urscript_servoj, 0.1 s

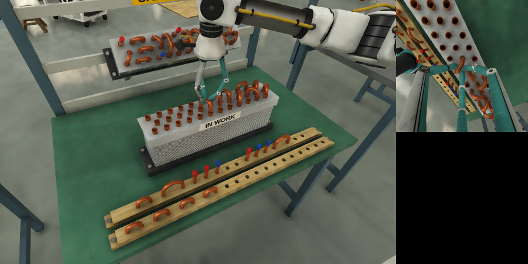R joints 62 38 -67 102 69 -99 118, 584 -169 195, 0 0 -100, 50 -86 0, 9, tips 0 -18 199, 6 4 200, -7 4 199. Torso joints 444. Base. Camera 85 134 620, 62 -34 -70, -46 -89 2
servoj([1.0819, 0.6569, -1.1615, 1.7829, 1.1996, -1.7342, 2.0580])
rq_move(241)
set_thumb([0.000, -0.018, 0.199])
set_index([0.006, 0.004, 0.200])
set_middle([-0.007, 0.004, 0.199])
set_torso([0.444])
set_base([0.000, 0.000, 0.0000])

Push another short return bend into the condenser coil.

servoj([1.0720, 0.6560, -1.1664, 1.7772, 1.1893, -1.7222, 2.0541])
rq_move(247)
set_thumb([0.000, -0.016, 0.199])
set_index([0.005, 0.002, 0.199])
set_middle([-0.007, 0.003, 0.199])
